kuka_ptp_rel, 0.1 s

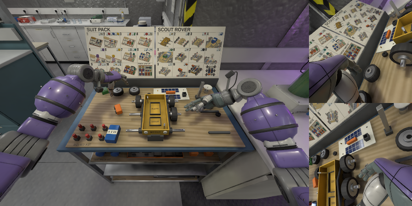R joints 54 35 -10 90 81 -89 62, 511 -163 945, -30 90 -33, 71 -1 -70, 76, tips 15 1 124, 24 92 126, 6 92 126, -10 41 66. L joints 72 32 -30 79 55 -59 -27, 672 201 936, 29 1 -96, -73 65 -21, 92, tips 15 7 124, 24 -100 126, 7 -100 125, -10 -41 66. Torso joints 436. Base. Head 0 45. Camera 166 0 1322, 71 0 -70, 0 -100 0

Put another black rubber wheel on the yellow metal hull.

R: GRIP(75.8)
L: PTP_REL {A1 0.20, A2 0.18, A3 -0.76, A4 -0.59, A5 0.28, A6 1.37, A7 -4.08}
L: GRIP(92.1)
